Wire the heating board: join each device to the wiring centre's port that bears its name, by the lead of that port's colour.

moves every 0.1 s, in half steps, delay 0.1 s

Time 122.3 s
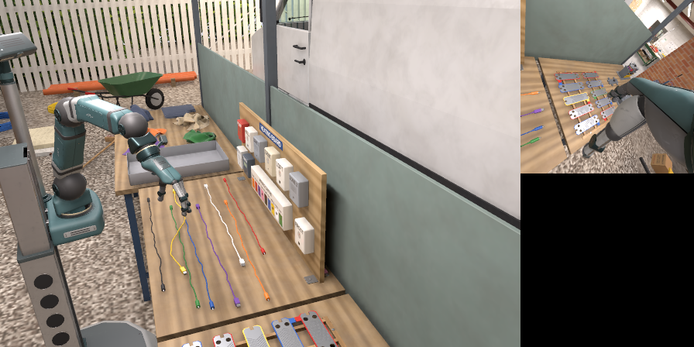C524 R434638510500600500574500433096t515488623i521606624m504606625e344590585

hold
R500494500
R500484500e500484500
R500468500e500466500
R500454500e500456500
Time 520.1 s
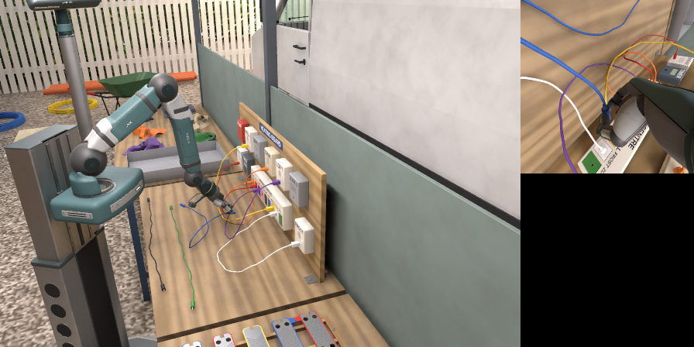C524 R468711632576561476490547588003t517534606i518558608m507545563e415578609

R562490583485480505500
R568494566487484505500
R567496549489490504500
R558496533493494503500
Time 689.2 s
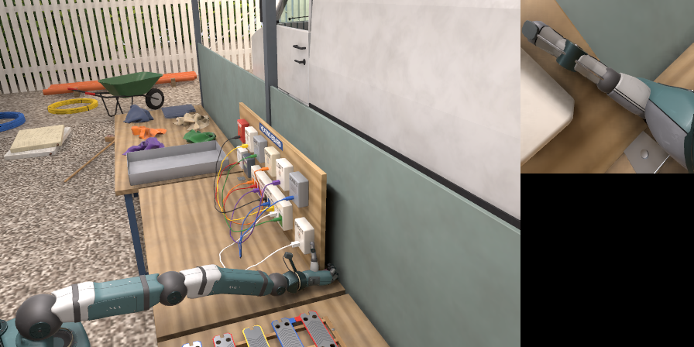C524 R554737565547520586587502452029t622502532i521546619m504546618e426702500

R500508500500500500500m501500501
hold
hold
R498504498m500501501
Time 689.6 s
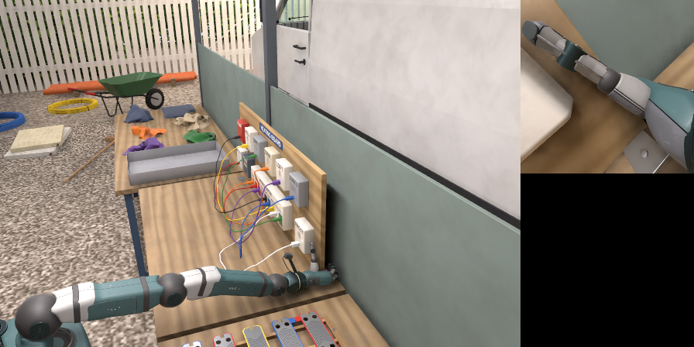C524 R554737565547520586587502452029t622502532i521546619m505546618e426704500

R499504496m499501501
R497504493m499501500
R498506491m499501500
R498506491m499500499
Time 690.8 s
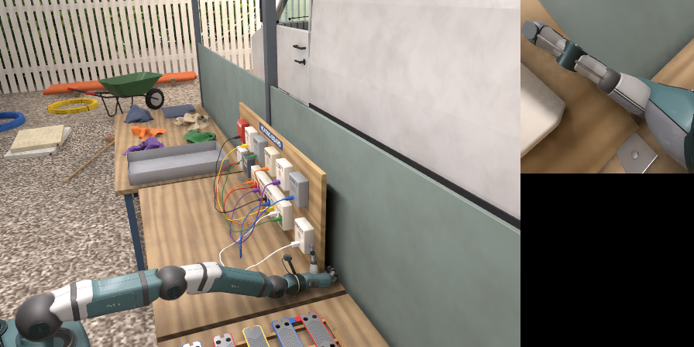C524 R553738562548520585587503451029t622502532i521546619m505548620e427697499

R500492502m500499500
R499486504m499498498
R498488510m499498497
R497494514500498500500
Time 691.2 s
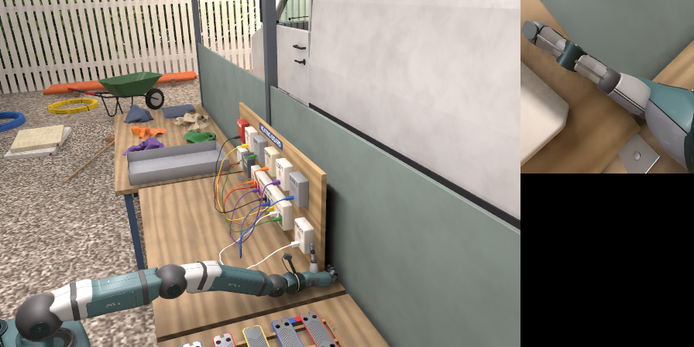C524 R553736563548520586587503451029t622502532i521546619m505547620e427695499

R496500511
R496504507
R497508503
R500512502
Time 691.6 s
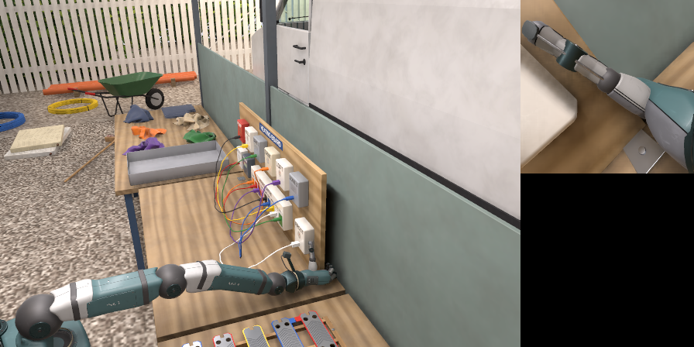C524 R552736565547520586588503452029t622502532i521546619m505546618e427696500

R500510500
hold
R498504498
R499504496
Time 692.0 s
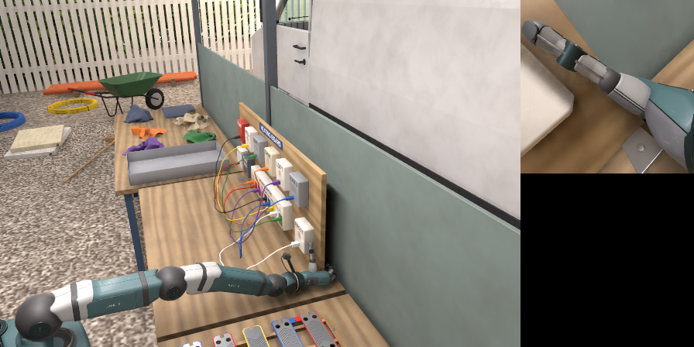C524 R552737565547520586588502452029t622502532i521546619m505547618e427698500

R500504492m499499500
R500504490m499498499
R500498490
R498498489500502500500m501500500
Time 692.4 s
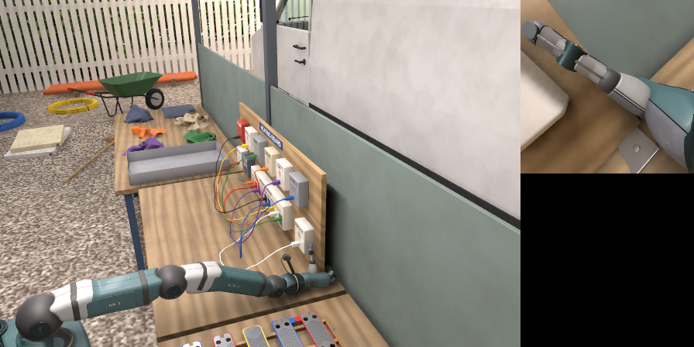C524 R552738563547520586587502451029t622502532i521546619m504546618e427696500

R498498489
R498500489
R498500489
R500500490
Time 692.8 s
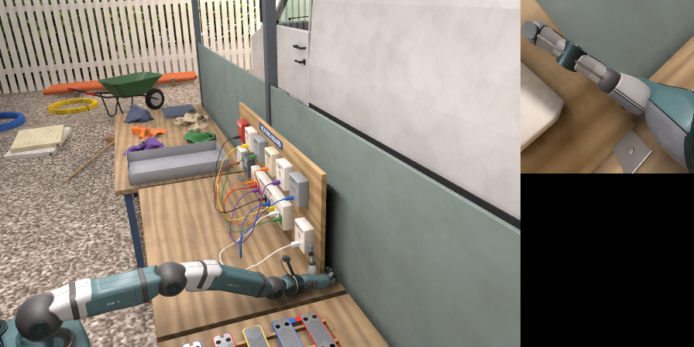C524 R552738561548520585587502450029t622502532i521546619m505546618e427693499

hold
R500500498500500500500
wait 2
R504496489500502500500
R511492476500504500500
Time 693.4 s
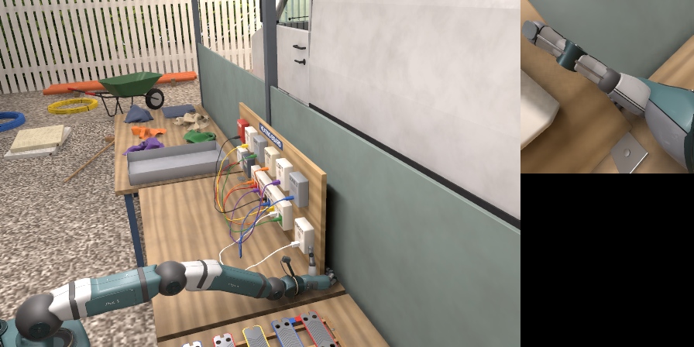C524 R552738560549520585587502450029t622502532i521546619m505546618e427692498

R514486462500506500500
R516484454500506500500
R508472442500508500500
R498460432500508500500
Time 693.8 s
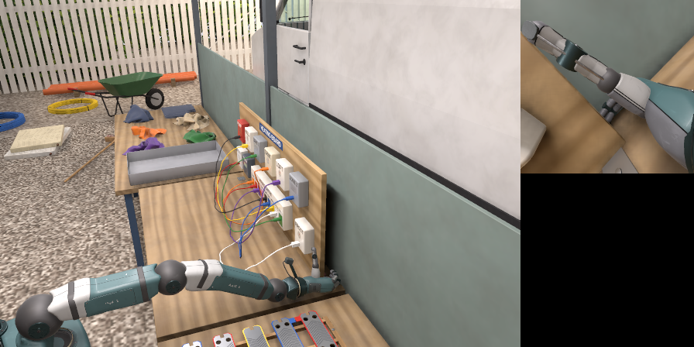C524 R555735553551520583585502447029t622502532i521546619m505546618e428689496

R475450427497508503500
R449448432494506507500
R426448443491504514500
R413452455487500522500
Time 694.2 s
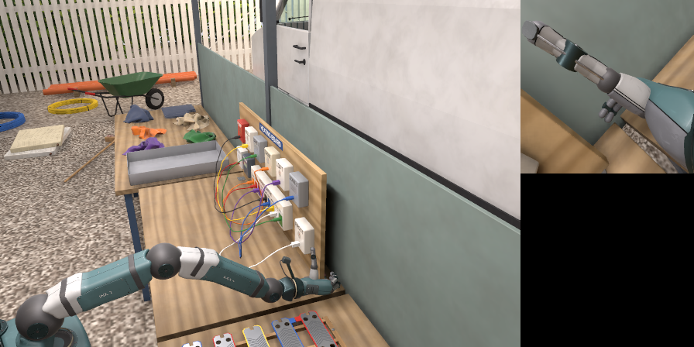C524 R550726538555522580582503443029t622502532i521546619m505546618e426668490

R407456468485498523500
R401462475487498522500
R399466483487496524500
R398468489486494526500
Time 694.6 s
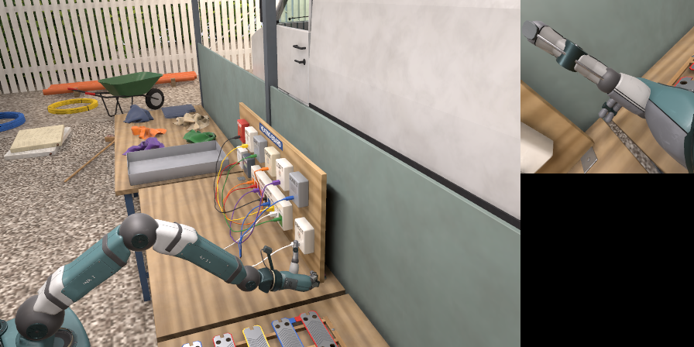C524 R531717529551537577581510442029t622502532i521546619m505546618e414642485

R396470496486494526500
R394472500487492524500
R394476506487490522500
R394478510489490522500
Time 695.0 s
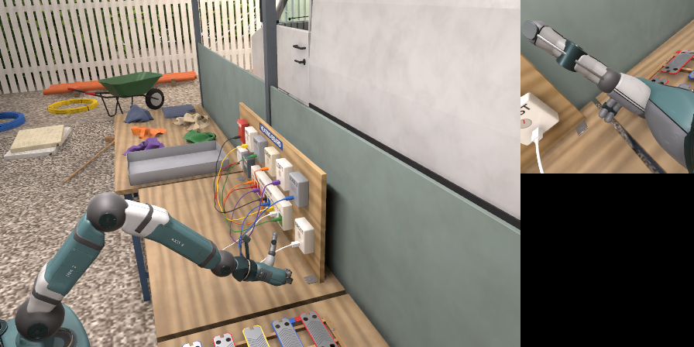C524 R509711527541552575581518444029t622502532i521546619m505546618e398626481

R394480516489488522500
R395482523488486520500
R396484527488484518500
R396486529491484514500
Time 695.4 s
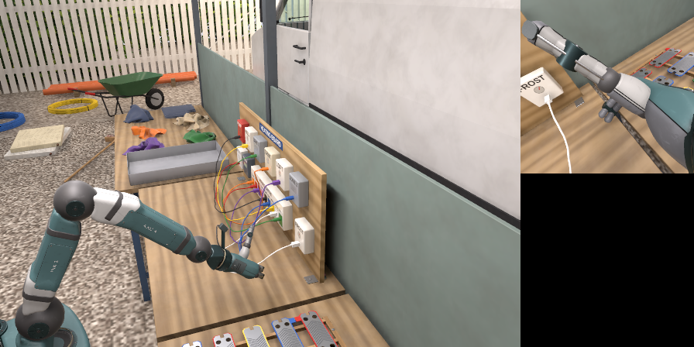C524 R486707529527562573582526448029t622502532i521546619m505546618e381616478

R395488533494484511500
R396492539497482505500
R398494546499482504500
R398496548500480502500
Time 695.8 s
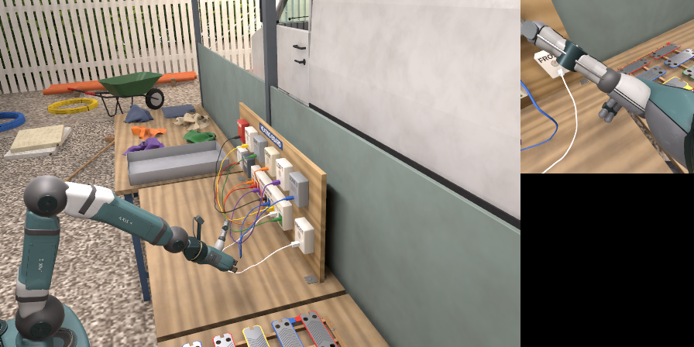C524 R462705535513567573586529457029t622502532i521546619m505546618e364610474

R399498552500478500500
R400500554500476500500
R402502559500476500500
R403502561502474500500
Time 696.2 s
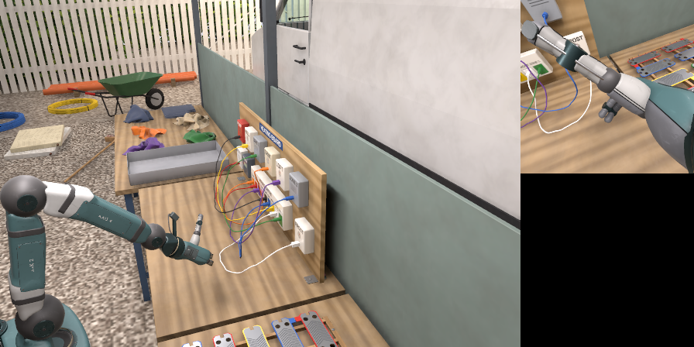C524 R443705543504567574591529469029t622502532i521546619m505546618e357609471

R404504565502474498500
R406506568502472498500
R407508572502472498500
R408510575502472498500
